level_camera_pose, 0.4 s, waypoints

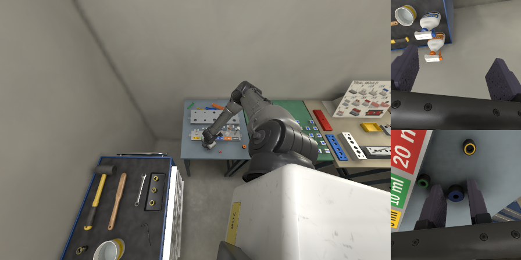R 91 900 389, 0 100 0, 63 0 -77, 31. L -326 246 -470, 0 100 0, -32 0 -95, 94. Base. Head -71 60. Camera 920, 0 86 51, 100 0 0
R523725347500600500563500423031 L419562133500600500468500405094 B500500500 E500500

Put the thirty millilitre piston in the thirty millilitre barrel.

R523725347500600500563500423016 L419562132 E501500
